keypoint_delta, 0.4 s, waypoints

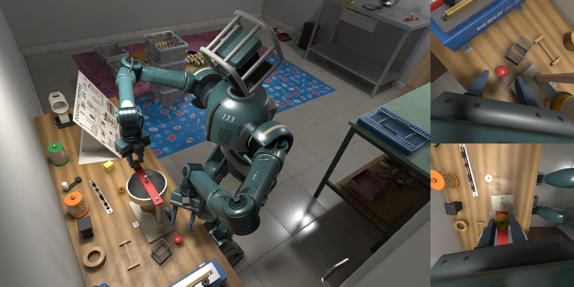R -230 756 687, 0 100 0, 70 0 71, 29. L -50 914 534, -16 86 -48, -95 0 32, 56. Base. Camera 1790, 6 68 73, 100 -8 0

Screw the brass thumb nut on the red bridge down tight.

R500500500491500491509500509 L500500500 B500500500
